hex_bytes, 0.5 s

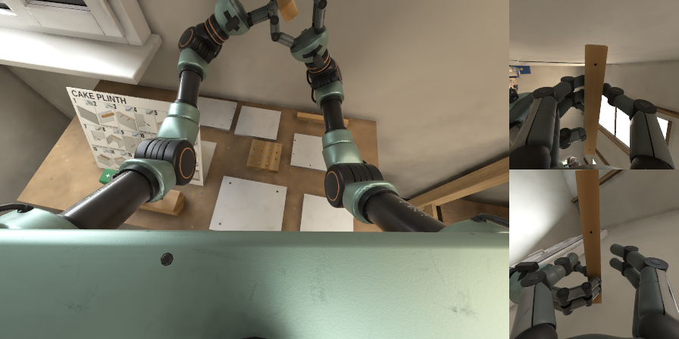R 66 239 488, -58 -81 3, 81 -57 13, 46, tips 0 -32 145, 12 31 147, -12 31 147. L 42 230 546, 81 -56 13, -57 -82 5, 17, tips 0 17 144, 12 -17 146, -12 -17 146. Base. Camera 744, 0 91 42, 100 0 0

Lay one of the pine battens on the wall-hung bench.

8017FB8A5800800800A1F8008008008008008008008008008008027FD800800800FB5800800800800800800800800800800800800
